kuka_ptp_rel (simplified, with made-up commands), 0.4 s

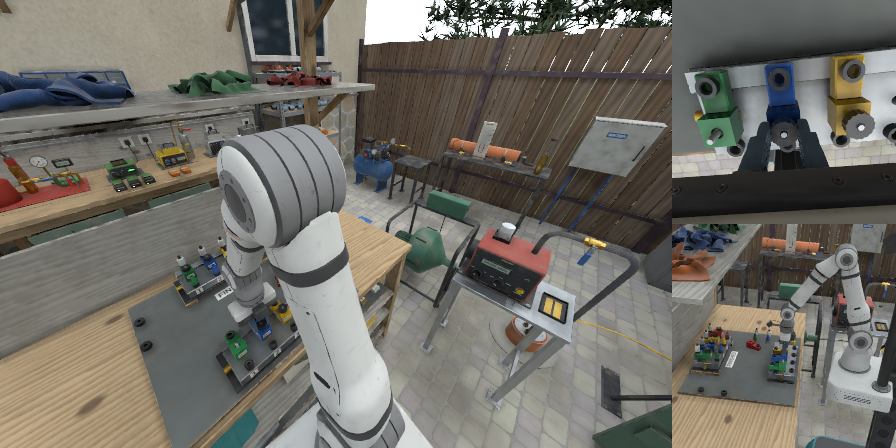R joints -9 13 135 0 32 1, 414 56 117, 1 0 -100, 15 -99 0, 27. Torso joints 540. Base. Camera -6 98 728, 65 -49 -58, -60 -80 0

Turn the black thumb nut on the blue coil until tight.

PTP_REL {A1 -0.05, A2 0.16, A3 -0.20, A4 0.31, A5 0.36, A6 51.41}
GRIP(18.7)
